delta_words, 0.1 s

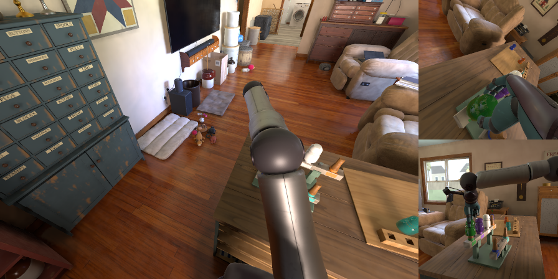R 281 498 579, 1 100 1, 100 -1 -5, 44, tips 14 17 124, 24 75 125, 7 76 126, -10 43 56, -22 42 51. Base. Camera 734, 0 69 72, 100 0 0

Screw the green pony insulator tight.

R left 1 up 1 near 1 tipnear 1 ccw 14 open 7t501497500i500503500m500503500r499500500l501500500 B500500500
